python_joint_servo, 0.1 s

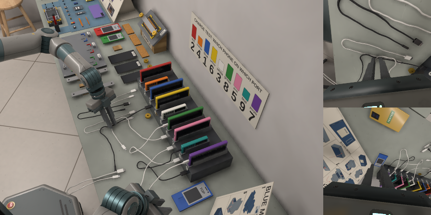R joints 97 81 -99 117 -102 58 -155, 593 -452 210, 51 14 -85, -26 96 0, 25. L joints 64 36 -82 111 -116 73 -169, 563 81 21, 14 -27 -95, 89 46 -1, 15. Torso joints 741. Base. Camera 435 -801 1122, 26 60 -75, 92 -40 0
right.servo_j([1.700, 1.421, -1.728, 2.050, -1.788, 1.016, -2.713])
right.gripper.move(0.025)
left.servo_j([1.111, 0.633, -1.427, 1.941, -2.020, 1.269, -2.944])
left.gripper.move(0.015)
torso.move(0.741)
base.move(0.000, 0.000, 0.000)

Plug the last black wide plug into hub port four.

left.servo_j([1.130, 0.626, -1.419, 1.949, -2.003, 1.288, -2.933])
